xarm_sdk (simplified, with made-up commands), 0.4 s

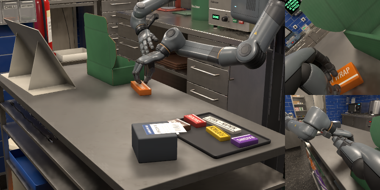R 426 -238 950, -47 45 -76, 58 81 12, 28, tips 58 103 74, 33 142 97, 6 153 101, -21 140 102. L 567 -51 881, 20 2 -98, -98 -7 -20, 17, tips 17 -29 122, 25 -62 124, 6 -63 124, -15 -69 121. Base. Camera 1140 1725 1404, -29 -91 -30, -95 31 -1
right.set_servo_cartesian([426.5, -238.0, 950.3, 171.0, -39.7, 150.0])
right.set_gripper_position(245)
right.move_thumb(58.3, 103.3, 73.8)
right.move_index(33.3, 142.2, 96.7)
right.move_middle(5.6, 152.7, 101.3)
right.move_ring(-21.4, 140.5, 101.8)
left.set_servo_cartesian([567.2, -50.7, 880.9, -168.5, 0.5, -85.6])
left.set_gripper_position(151)
left.move_thumb(17.1, -28.9, 122.2)
left.move_index(24.9, -62.0, 123.5)
left.move_middle(5.6, -63.0, 123.9)
left.move_ring(-14.6, -69.3, 120.7)
base.move(0.0, 0.0, 0.0)

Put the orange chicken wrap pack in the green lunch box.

right.set_servo_cartesian([427.2, -237.9, 949.9, 171.1, -39.7, 149.9])
right.set_gripper_position(240)
right.move_thumb(58.1, 103.7, 74.0)
right.move_index(33.3, 142.3, 96.6)
right.move_middle(5.6, 152.8, 101.2)
right.move_ring(-22.0, 142.9, 98.6)
left.set_servo_cartesian([568.2, -49.3, 878.8, -168.6, 0.5, -85.5])
left.set_gripper_position(86)
left.move_thumb(17.0, -33.4, 122.2)
left.move_index(24.8, -58.5, 123.6)
left.move_middle(5.6, -59.4, 123.9)
left.move_ring(-14.6, -68.3, 120.8)
base.move(0.1, 0.0, 0.0)
